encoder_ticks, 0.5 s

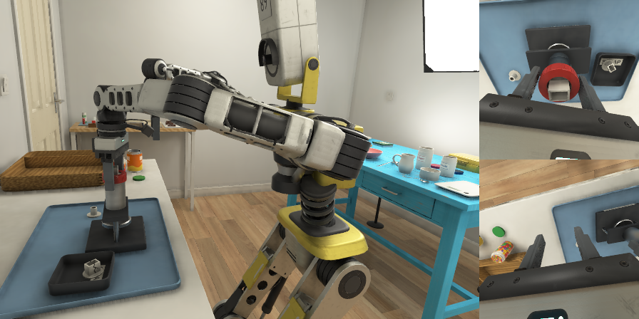R joints 143 66 -125 112 -67 97 39, 368 -317 245, 0 0 -100, -4 100 0, 52. L joints 107 -10 -105 55 -66 86 47, 481 -94 165, 0 0 -100, 24 97 0, 64. Torso joints 354. Base. Camera 419 710 431, -31 -92 -25, -95 31 6
3678,2801,629,3320,1291,3154,2486,52,3266,1931,852,2669,1300,3022,2588,64,354,0,0,2048

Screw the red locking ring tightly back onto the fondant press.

3679,2801,629,3320,1291,3154,2486,52,3259,1933,864,2668,1287,3028,2466,46,354,0,0,2048
